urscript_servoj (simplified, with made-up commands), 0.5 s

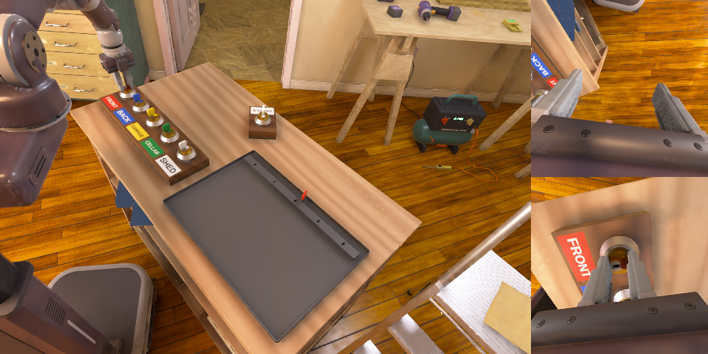R joints 1 72 26 36 -1 45 145, 581 -197 879, 0 -1 -100, 57 -82 1, 24. L joints -25 10 26 115 0 29 25, 346 59 1100, 0 0 -100, 0 100 0, 94. Torso joints 858. Base. Camera -445 -523 1555, 64 -13 -76, -12 -99 7
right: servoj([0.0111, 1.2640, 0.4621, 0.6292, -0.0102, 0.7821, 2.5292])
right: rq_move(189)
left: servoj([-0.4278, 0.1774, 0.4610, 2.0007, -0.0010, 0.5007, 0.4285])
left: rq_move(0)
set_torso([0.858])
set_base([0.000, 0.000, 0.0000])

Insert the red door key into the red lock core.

right: servoj([0.0113, 1.2451, 0.4667, 0.6402, -0.0097, 0.7868, 2.5287])
right: rq_move(159)
set_base([0.000, 0.000, 0.0001])
